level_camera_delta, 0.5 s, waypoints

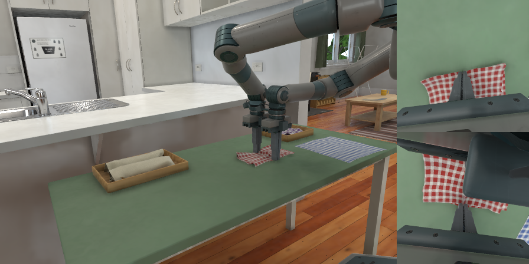R 302 399 1061, 0 100 1, 84 0 55, 2. L 245 399 1159, 0 100 0, 85 0 53, 2. Base. Camera 413, -1 25 97, 100 5 0

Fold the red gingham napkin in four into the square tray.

R497500509499499500499 L497500502489499493501 B500500500
